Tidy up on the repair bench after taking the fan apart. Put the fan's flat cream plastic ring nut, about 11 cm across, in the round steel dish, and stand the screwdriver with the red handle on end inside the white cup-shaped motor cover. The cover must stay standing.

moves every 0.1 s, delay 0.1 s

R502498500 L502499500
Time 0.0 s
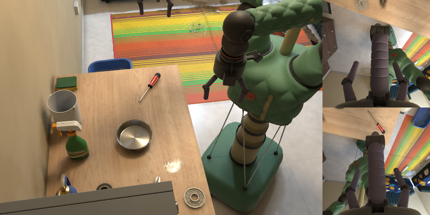C552 R498690517500600500420500559102e571627566 L549690416500600500420500559102e628641453

L501506497500503500500
L499517492499507499500
L496533485497514497500
L494547479496522496500
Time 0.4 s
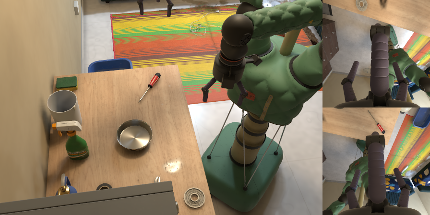C552 R498690517500600500420500559102e571627566 L548694414501600499424502565102e627642451

L492557475494529495500
L491562472493534495500
L491563472491538496500
L491561472491539496500
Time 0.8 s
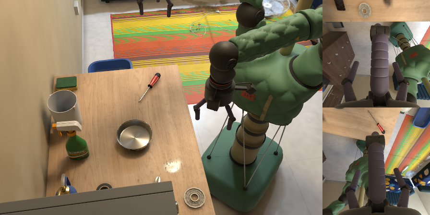C552 R498690517500600500420500559102e571627566 L545714405505599491452511587102e621649447

L491558473490540497500
L491557473490540498500
L490556474489540500500
L490556474489540501500
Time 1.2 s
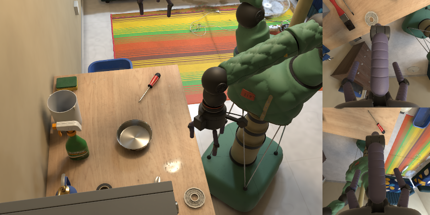C552 R498690517500600500420500559102e571627566 L541734396502598479495521598102e619654444

L490556475489540502500
L489556475490540503500
L489559475490540505500
L488562474491540506500
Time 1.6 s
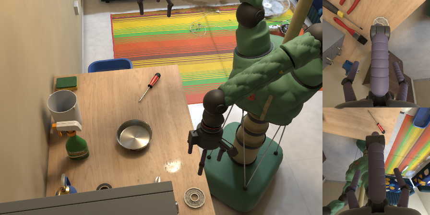C552 R498690517500600500420500559102e571627566 L537753388488595470537532587102e618660439

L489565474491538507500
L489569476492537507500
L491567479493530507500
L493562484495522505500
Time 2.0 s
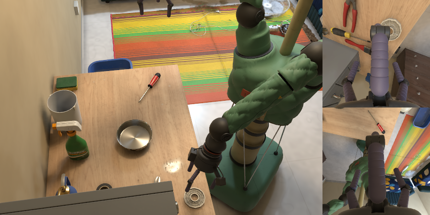C552 R498690517500600500420500559102e571627566 L533776379470591471566542562102e618672430

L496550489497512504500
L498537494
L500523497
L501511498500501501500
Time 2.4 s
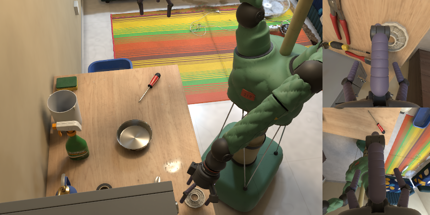C552 R498690517500600500420500559102e571627566 L532790377464589473571545554102e616683426

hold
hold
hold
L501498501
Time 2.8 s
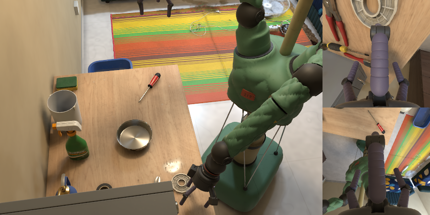C552 R498690517500600500420500559102e571627566 L532791376464589473571545554102e616684426

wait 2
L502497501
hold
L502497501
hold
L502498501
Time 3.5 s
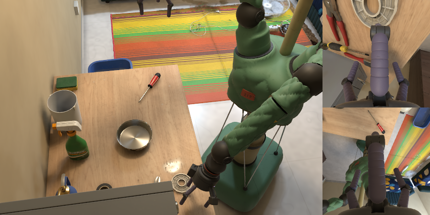C552 R498690517500600500420500559102e571627566 L532791376464589473571545554102e616683426

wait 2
L496498508
L490498515
L484498523
L481498527
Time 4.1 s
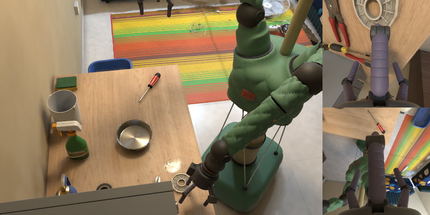C552 R498690517500600500420500559102e571627566 L530791379464589473571545554102e614683428

L479499530
L479499529
L482503525
L487508520
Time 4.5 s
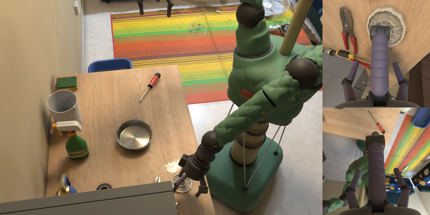C552 R498690517500600500420500559102e571627566 L523791388464589473571545554102e609684432

L492512512
L497512506500500500479
L500508502
L501504501
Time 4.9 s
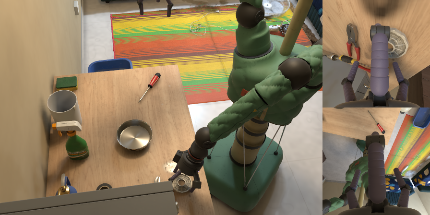C552 R498690517500600500420500559102e571627566 L520795392464589473571545554102e606687434

hold
hold
hold
hold
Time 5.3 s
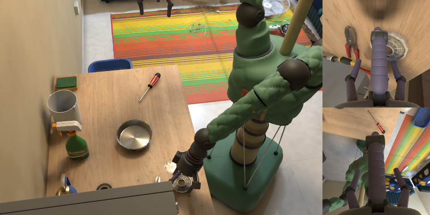C552 R498690517500600500420500559102e571627566 L520796392464589473571545554089e606687434

hold
hold
hold
hold
L502499500
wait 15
L501488502
L498476504
L489461512
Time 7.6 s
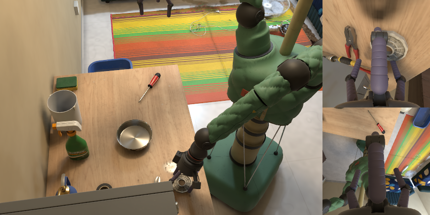C552 R498690517500600500420500559102e571627566 L519794392464589473571545554089e607686434

L480455523
L469460535499500500500
L460468544499500501500
L455481551
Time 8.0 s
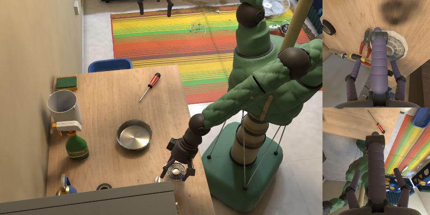C552 R498690517500600500420500559102e571627566 L510781402464589472571546554089e603679441

L452490553
L451495554500500501500
L451499555
L451500555
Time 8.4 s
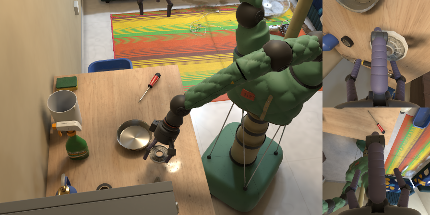C552 R498690517500600500420500559102e571627566 L494779419464589472571546554089e592685453

L452501554500500502500
L456501550
L462500543
L471500534
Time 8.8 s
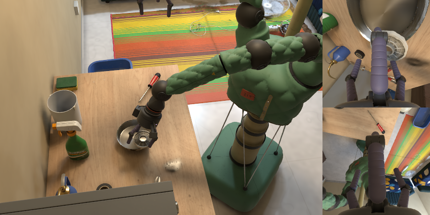C552 R498690517500600500420500559102e571627566 L478780436463589472570546554089e583696466

L480499524
L489499515
hold
hold
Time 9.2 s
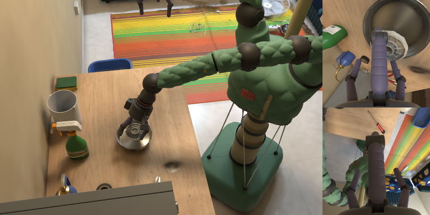C552 R498690517500600500420500559102e571627566 L473780442462588472570547554089e580704471

hold
hold
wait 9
L502507502
L501516503
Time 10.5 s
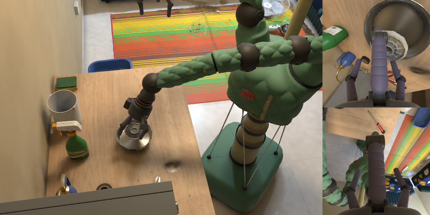C552 R498690517500600500420500559102e571627566 L472781442462588472570547554089e580705471

L501525503
L501526502
L502521501
L503515501500500500513
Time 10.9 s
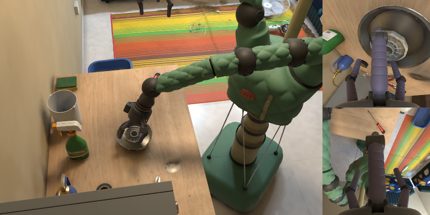C552 R498690517500600500420500559102e571627566 L472789443462588472570547554089e579712473

L503508501
L503504501
hold
hold
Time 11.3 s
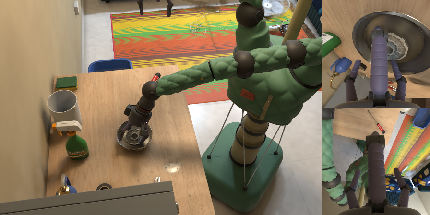C552 R498690517500600500420500559102e571627566 L472792443463589472570546554102e579715473

hold
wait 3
L504498501
hold
hold
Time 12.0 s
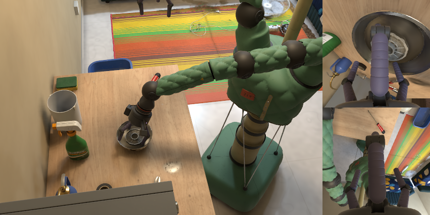C552 R498690517500600500420500559102e571627566 L472792443463589472570547554102e579715473

hold
hold
R502510503500501500500 L504488500
R502522506500502500500 L506478499
R503539509500504500500 L510464498
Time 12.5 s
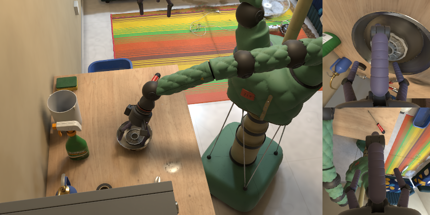C552 R498692518500600500420500560102e571628567 L472791443463589472570547554102e579711472

R504551512500505501500 L517457497
R504560514500507501500 L526452495
R504565515500508501500 L534452493
R504567516500509500500 L541456491500500500500
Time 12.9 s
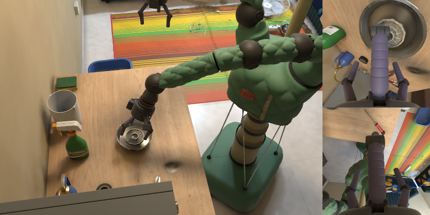C552 R498709521500600500424500565102e571629566 L477778442462588472570547554102e584691468

R504568516500509500460 L545461489
R503568516500510501460 L545468489
R503569516500510501460 L542475490e526457486
R504569516500510501460 L534482492
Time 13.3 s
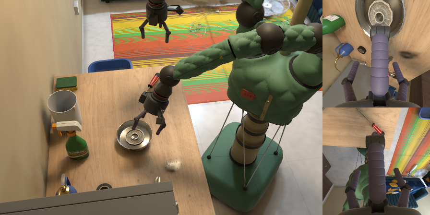C552 R499732526500600500431500572097e567631564 L491766438461588472570548553102e594672463

R504569516500510501467 L525487494
R503569515500509501500 L515492496
R503569514500509501500
R503569513500508500500
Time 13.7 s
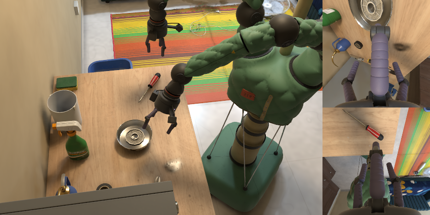C552 R499755531500600500439500580057e557637561 L498762436462588472570547553102e599666461

R503568512500507500500
R503563510
R503555508
R502542505
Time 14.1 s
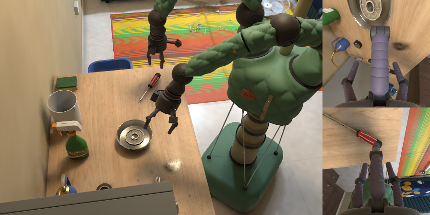C552 R500778535501600500445501584057e545647559 L499762436462588472570547554102e599666461

R501530503
R501517501
hold
hold
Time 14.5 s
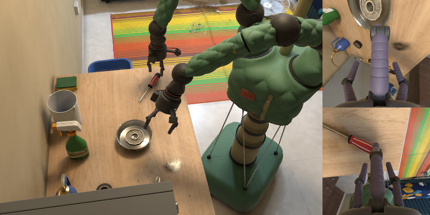C552 R500788536501600500445501584057e540652558 L499762436462588472570547554102e599666461

hold
hold
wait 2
R502497500 L500498500
R502496500
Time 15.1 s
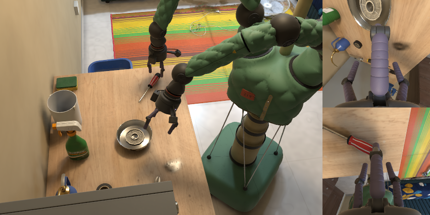C552 R500788536500600500445500584057e540652558 L499762436462588472570547554102e599666461

hold
hold
hold
R502506501
R502513502500501501500
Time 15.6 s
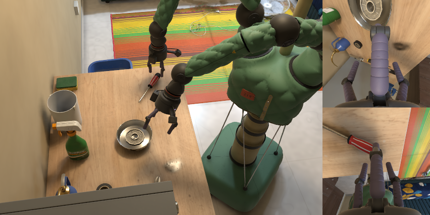C552 R500788536500600500445500584057e540652558 L498762436462588472570547554102e598666461

R502519502
R502520502
R502517501
R501512501500500500462
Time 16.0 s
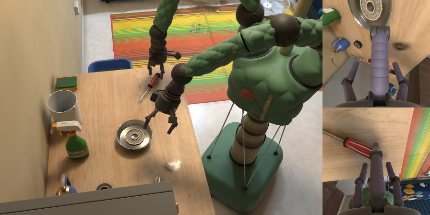C552 R500794536500600500446500584057e537657558 L498762436462588472570547554102e598666461

R502507501
R502504501
hold
R501499500
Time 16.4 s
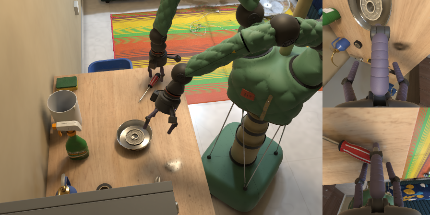C552 R500797537500600500446500584053e536659557 L498762436462588472570547554102e598666461

hold
hold
hold
hold
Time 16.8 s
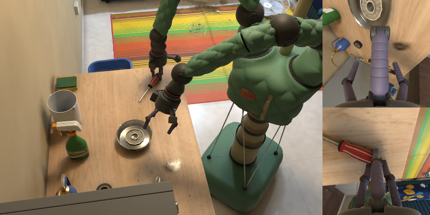C552 R500797537500600500446500584030e536659557 L498762436462588472570547554102e598666461

hold
R500485499
R499470498
R493451495
R489439490501499500500
R478432484505492498500
